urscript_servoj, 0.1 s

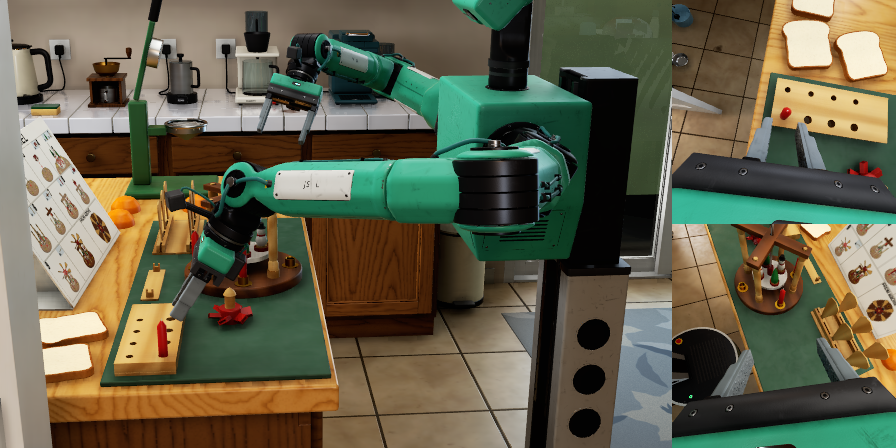R joints 101 80 -78 130 -69 66 151, 462 -255 234, 33 55 -76, 94 -23 24, 80. L joints 118 66 -122 111 74 -58 50, 636 379 110, 53 0 -85, -1 -100 0, 30. Torso joints 647. Base. Camera 529 1628 632, -9 -95 -30, -100 10 1
servoj([1.7607, 1.3886, -1.3634, 2.2654, -1.2093, 1.1478, 2.6432]) # right
rq_move(69) # right
servoj([2.0681, 1.1449, -2.1265, 1.9351, 1.2950, -1.0100, 0.8721]) # left
rq_move(186) # left
set_torso([0.647])
set_base([0.000, 0.000, 0.0000])

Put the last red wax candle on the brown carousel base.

servoj([2.0490, 1.1314, -2.1269, 1.9171, 1.2896, -0.9937, 0.8758]) # left
set_base([0.000, 0.000, -0.0002])
